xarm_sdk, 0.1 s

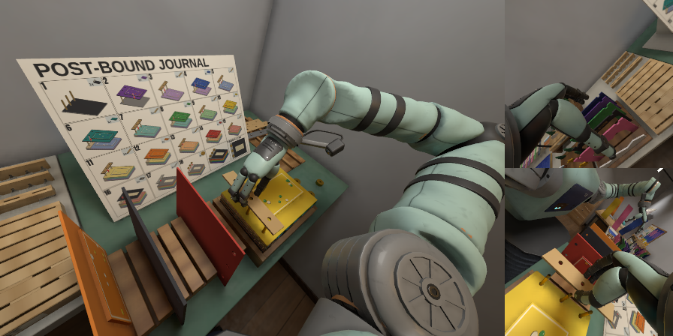R 332 -242 142, -7 11 -99, 0 99 11, 23, tips 13 22 104, 17 57 105, 3 57 105. L 430 270 233, 0 0 -100, -100 0 0, 81, tips 13 10 103, 18 -89 104, 3 -90 105. Base. Head -44 32. Camera 222 -63 411, 41 -59 -69, -66 -72 22
right.set_servo_cartesian([331.6, -241.8, 141.6, 173.9, -3.9, -179.8])
right.set_gripper_position(240)
right.move_thumb(13.2, 22.0, 104.4)
right.move_index(17.1, 57.4, 105.4)
right.move_middle(3.3, 57.3, 105.0)
left.set_servo_cartesian([430.4, 270.1, 233.4, 180.0, -0.1, -90.0])
left.set_gripper_position(850)
left.move_thumb(12.7, 10.3, 103.3)
left.move_index(17.8, -89.0, 104.3)
left.move_middle(3.4, -89.5, 105.2)
base.move(0.0, 0.0, 0.0)
head.move(-44.2, 31.5)

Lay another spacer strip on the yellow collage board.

right.set_servo_cartesian([331.3, -244.8, 137.2, 173.9, -4.0, -179.3])
right.set_gripper_position(81)
right.move_thumb(14.1, 40.0, 99.2)
right.move_index(17.5, 46.7, 102.4)
right.move_middle(3.6, 51.2, 103.1)
left.set_servo_cartesian([430.3, 269.8, 233.5, 180.0, -0.1, -90.0])
base.move(0.1, 0.1, 0.0)
